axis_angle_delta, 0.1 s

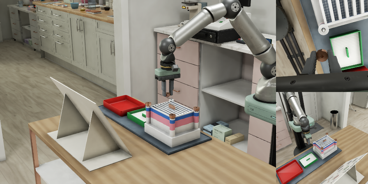R 568 -171 150, 0 0 -100, 98 -18 0, 24. Base. Camera 1656 1224 771, -52 -79 -33, -83 56 -2

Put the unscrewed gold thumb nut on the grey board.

position: -0.7 -1.9 -2.9; rotation: 0.00 0.00 -1.00 26.5; gripper: 0.0
